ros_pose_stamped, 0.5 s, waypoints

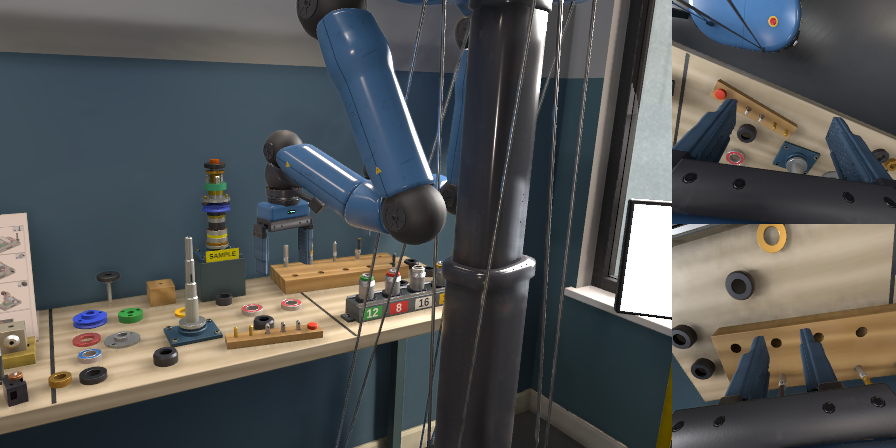R 409 -246 174, 0 1 -100, 28 96 0, 34. L 205 222 222, 0 0 -100, 0 100 0, 94. Base. Camera -617 824 548, 72 -65 -24, -67 -75 2
right_pose: {position: {x: 0.4092, y: -0.2463, z: 0.1739}, orientation: {x: -0.140, y: -0.990, z: -0.002, w: 0.003}}
right_gripper: {position: 0.0340}
left_pose: {position: {x: 0.2046, y: 0.2224, z: 0.2225}, orientation: {x: 0.000, y: 1.000, z: 0.001, w: 0.001}}
left_gripper: {position: 0.0940}
base: {forward: 0.0000, left: 0.0000, turn_left: 0.000}

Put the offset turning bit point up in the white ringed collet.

right_pose: {position: {x: 0.5415, y: -0.3158, z: 0.1328}, orientation: {x: -0.160, y: -0.987, z: 0.000, w: -0.002}}
left_pose: {position: {x: 0.2051, y: 0.2224, z: 0.2222}, orientation: {x: 0.000, y: 1.000, z: 0.001, w: 0.001}}
base: {forward: -0.0001, left: -0.0001, turn_left: 0.000}
